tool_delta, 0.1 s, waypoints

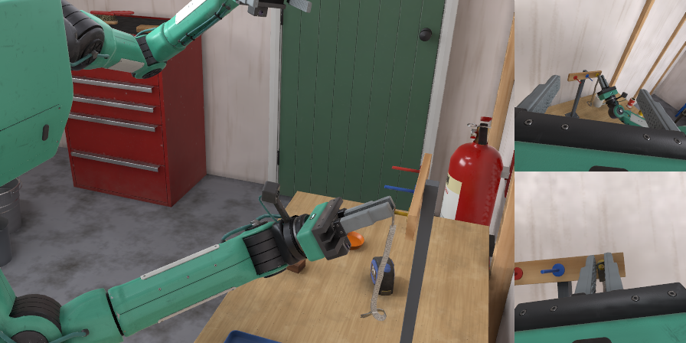R 185 389 680, 80 -53 -27, -36 -7 -93, 12. L 48 177 1127, 42 7 -90, -89 -15 -43, 110. Camera 1563, 0 44 90, 100 -1 0

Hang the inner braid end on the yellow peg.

R497500505500500500488 L500501501500500500500
